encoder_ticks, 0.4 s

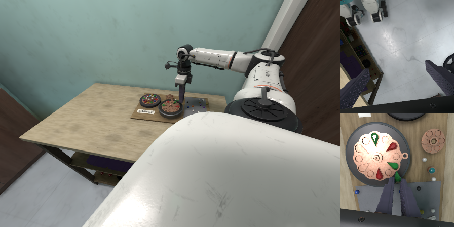R joints 82 98 -83 94 -89 89 -13, 324 -596 75, 0 0 -100, 14 -99 0, 14. L joints -23 147 49 66 136 -115 23, 416 308 455, 0 0 -100, 0 100 0, 128. Torso joints 328. Base. Head -61 43. Camera 110 -72 482, 36 -64 -68, -87 -49 0
2979,3164,1106,3112,1034,3062,1904,14,1785,3717,2605,2800,3597,738,2310,128,328,0,0,2048,1355,2536

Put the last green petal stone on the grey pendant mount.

3008,3167,1092,3258,1034,3073,2571,11,1785,3717,2605,2800,3597,738,2309,128,328,0,0,2048,1355,2536
